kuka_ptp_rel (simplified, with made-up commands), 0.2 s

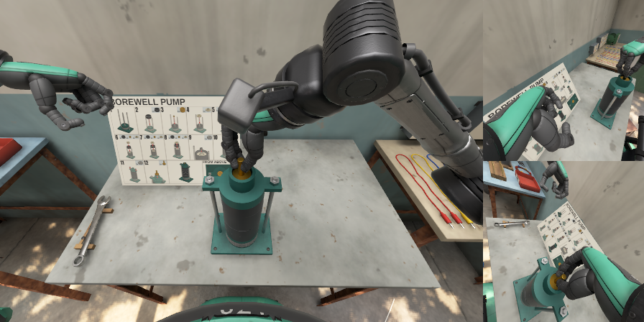R joints 67 34 -49 137 66 -96 49, 317 1 313, -6 6 -100, 77 64 -1, 2, tips 14 37 124, 24 53 125, 6 56 125, -10 43 56, -22 42 51. L joints 34 75 -12 102 119 -82 -3, 406 290 333, -32 -44 -84, -82 58 1, 18, tips 17 -24 107, 17 -70 108, 6 -44 74, -10 -40 66, -21 -39 60. Torso joints 338. Base. Head 0 45. Camera 99 0 554, 68 0 -74, 0 -100 0

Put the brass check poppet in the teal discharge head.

R: PTP_REL {A1 -0.63, A2 0.32, A3 -0.39, A4 0.18, A5 -0.68, A6 0.50, A7 -0.21}
R: GRIP(0.0)
L: GRIP(17.8)
